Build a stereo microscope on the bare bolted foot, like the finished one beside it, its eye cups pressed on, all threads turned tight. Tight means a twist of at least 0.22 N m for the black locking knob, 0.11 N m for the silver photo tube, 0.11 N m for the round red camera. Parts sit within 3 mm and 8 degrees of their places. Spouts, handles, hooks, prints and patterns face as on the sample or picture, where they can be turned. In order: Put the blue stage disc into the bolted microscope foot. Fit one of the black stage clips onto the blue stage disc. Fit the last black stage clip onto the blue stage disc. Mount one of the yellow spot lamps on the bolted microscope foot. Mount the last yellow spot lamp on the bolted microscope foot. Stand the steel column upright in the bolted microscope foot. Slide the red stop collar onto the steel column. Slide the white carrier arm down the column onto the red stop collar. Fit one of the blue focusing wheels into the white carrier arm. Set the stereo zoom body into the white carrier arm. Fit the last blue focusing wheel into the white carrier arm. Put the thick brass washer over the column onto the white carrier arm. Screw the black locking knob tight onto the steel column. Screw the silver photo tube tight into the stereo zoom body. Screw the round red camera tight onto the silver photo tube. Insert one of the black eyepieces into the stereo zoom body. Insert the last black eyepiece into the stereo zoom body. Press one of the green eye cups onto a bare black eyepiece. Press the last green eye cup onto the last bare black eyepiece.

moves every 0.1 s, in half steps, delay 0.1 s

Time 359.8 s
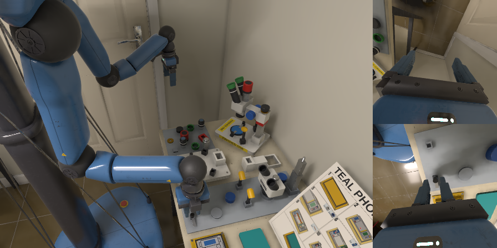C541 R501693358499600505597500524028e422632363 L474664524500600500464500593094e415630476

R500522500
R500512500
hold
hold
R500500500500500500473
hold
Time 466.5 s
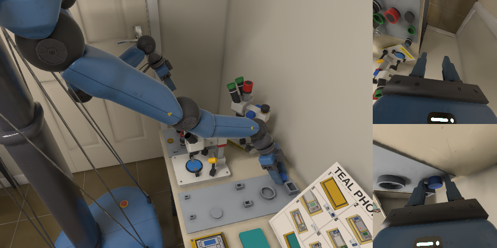C541 R587698398549582470551500586049e495610388 L479655494537592514465500594040e390637460

R500500500500500500460
hold
R500500500500500500462
hold
hold
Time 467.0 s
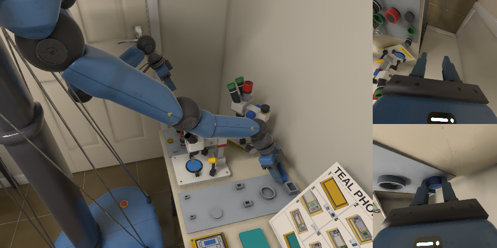C541 R587698398549582471551500586034e495610388 L479655494537592514465500594040e390637460

hold
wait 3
R500476500504500499500
R499454501508498497500
R492442497513496496500
R486438494517496494500
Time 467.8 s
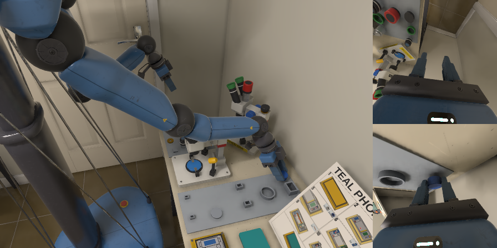C541 R587693398550583473551497586034e489616385 L479655494537592514465500594040e390637460

R479438493521496493500
R468440487527492493500
R453444481534490492500
R439450476544488490500
R427458471555486490500
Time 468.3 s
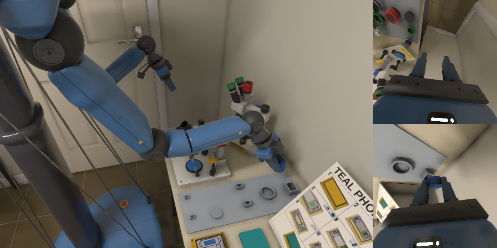C541 R578675395557582501543470585034e465632370 L479655494537592514465500594040e390637460

R418464471564482490500
R418472474566480493500
R418478477566480496500
R414482478566480499500
R407484483565478500500
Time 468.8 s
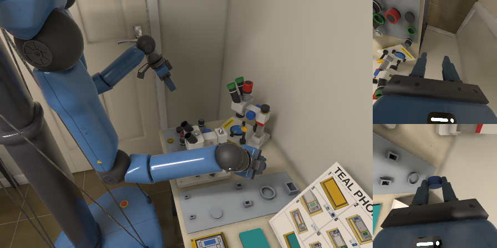C541 R555667388556562555527423558034e441637361 L479655494538592514465500594040e390637460

R398484488564476502500
R397484504557476503500
R402486526548480503500
R418492548538482504500
R439494566528484503500
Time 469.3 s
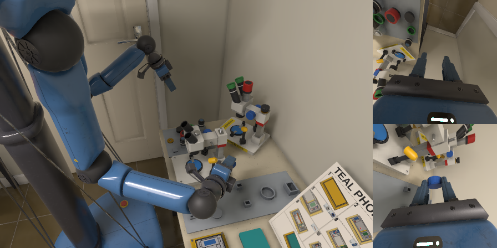C541 R528663390541525588521404517034e428637364 L479655494537592514465500594040e390637460

R462496566520490503500
R477498551511494503500
R489498531
R496500513503498500500
hold
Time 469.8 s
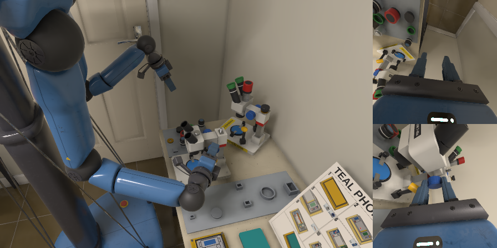C541 R520662403534514593522403506034e424637364 L479655494537592514465500594040e390637460

hold
hold
hold
R500498503497504500500
R501496507496506499500
R499496513
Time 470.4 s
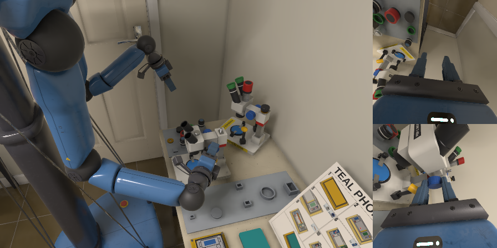C541 R521662404535514592522403507034e423637364 L479655494537592514465500594040e390637460

R496498516500502500500
R496500518
R494500520500500500500
R494500523
R494500525
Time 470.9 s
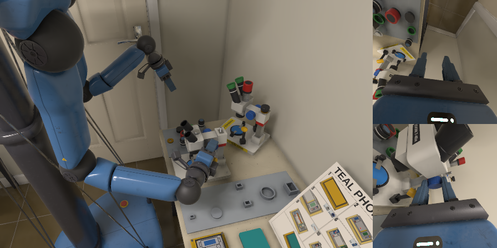C541 R520662407538515591522403507034e420636363 L479655493537592515465500594040e390637460

R494500523
hold
hold
hold
R497500523
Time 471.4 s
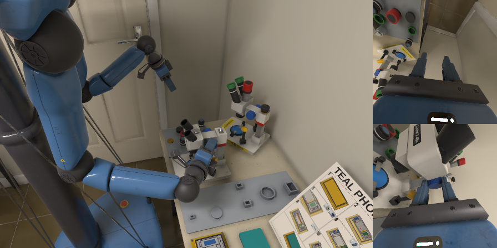C541 R520661408538515591522403507034e419636363 L479654493537592515465499594040e390637460

R496500527
R496500527
R494502528
R494502528
R494502528
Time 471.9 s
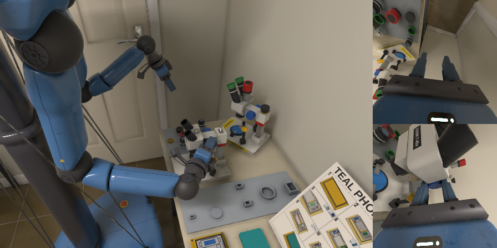C541 R519661410539515591522403507034e419636363 L479654493537592515465499594040e390637460

R494502528
R494502528
hold
hold
R497502517501494501500
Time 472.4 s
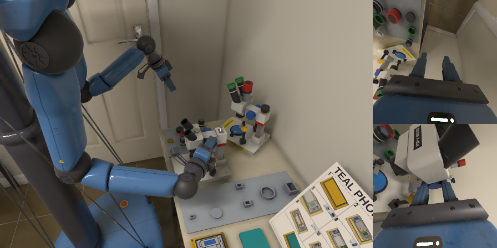C541 R519661410539515591521402507034e418636363 L479654493537592515465499594040e390637460

R497502506503492503500
R499502499503492503500
R499502493501492501500
R499502493
R499502496500498500500
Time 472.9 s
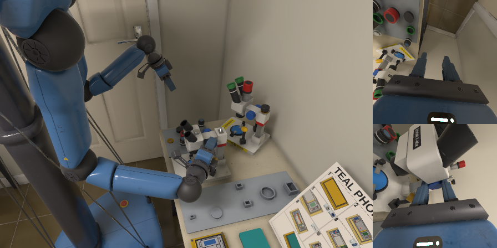C541 R519662409534513593521402506034e422636364 L479655494537592514464500593040e390637460

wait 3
R499500496
hold
hold
R497500494500500500510
hold
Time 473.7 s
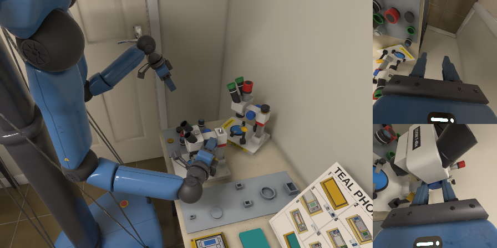C541 R520662409534513593521402505034e422637363 L479655494537592514465500594040e390637460

hold
hold
L499498499
hold
hold
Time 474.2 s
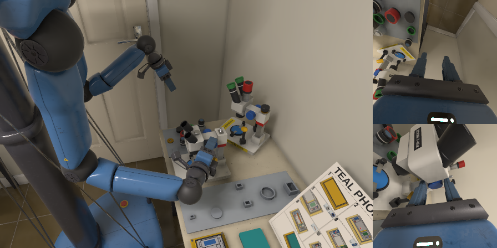C541 R519662408534513593521402505044e422636363 L479655494538592514465500594040e390637460

R501500501
hold
hold
hold
R504500479
R510500459497500500500
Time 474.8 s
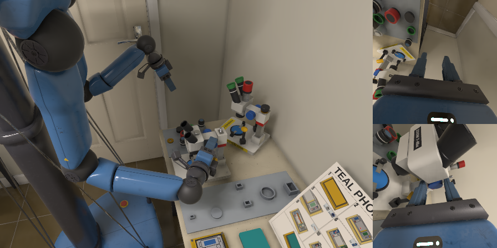C541 R519662408534513593521402506044e422636363 L479655494537592514465500594040e390637460

R516502442486502494500
R517502429470502487500
R514502427455500483500
R512500429445500479500
R507500436439496479500
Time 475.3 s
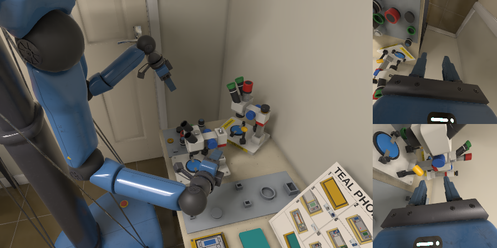C541 R524662388538537585509407536044e426637365 L479655494537592514465500594040e390637460

R506502443438492480500
R504500448439488481500
R504500451439486484500
R504500448439484487500
R503498446439480490500
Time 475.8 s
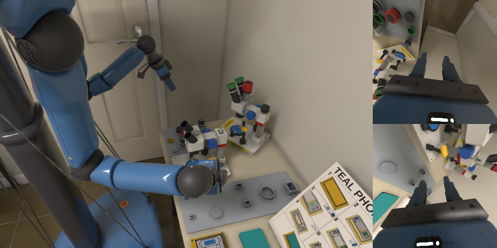C541 R525663373539573556489443581044e428637364 L479655494537592514465500594040e390637460

R502496442439478495500
R502494436442478498500
R503490432446478500500
R503490429452478503500
R503492441466484503500
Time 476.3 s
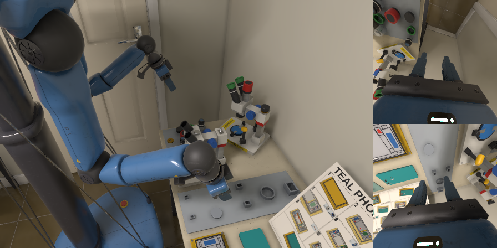C541 R525661357533592522470488595044e433637362 L479655494537592514465500594040e390637460

R503494458480490503500
R500498477489496503500
R501498493
hold
hold
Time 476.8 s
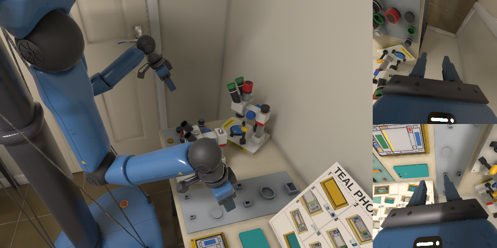C541 R526660349530595511464500593044e438637361 L479655494537592514465500594040e390637460

hold
R500492500e500494500 L500492500e500492500
R500480500e500480500 L500478500e500480500
R500466500e500466500 L500464500e500466500
R499454501e501460499 L500454500e501460501
R499446501e504458499 L500448500e504458501
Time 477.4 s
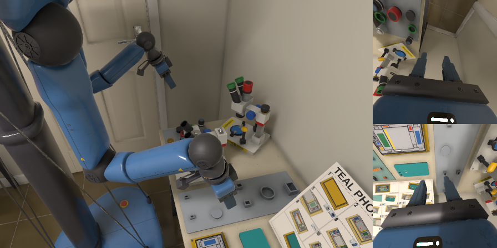C541 R526654349530595511464500593044e438631361 L479649494537592514465500594040e391631460

R500450500e504458499 L500450500e503458500
R500458500e500458500 L500458500e500458500
R500462500e497460500 L500462500e497458500
R499460499e500460500 L500460500e499460499
R499458499e500460500 L500458500e500460500
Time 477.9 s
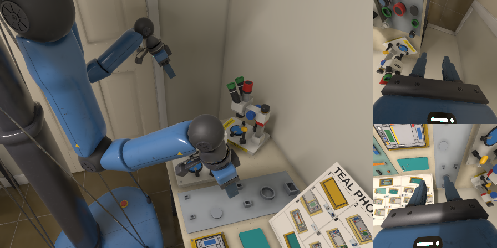C541 R526642349530595511464500593044e438622361 L479637494538592514465500594040e391621460

R500460500e500460500 L500460500e499460499
R500460500e500460500 L500460500e497460500
R500464500e499460501 L500464500e496460499
R500472500e493460501 L500472500e492460497
R500486500e494474503 L499486499e492474497
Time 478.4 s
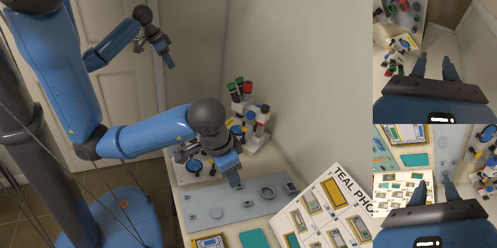C541 R526631349530595511464500593044e438608361 L479625494538592514465500594040e391608460

hold
hold
hold
L501498501
hold
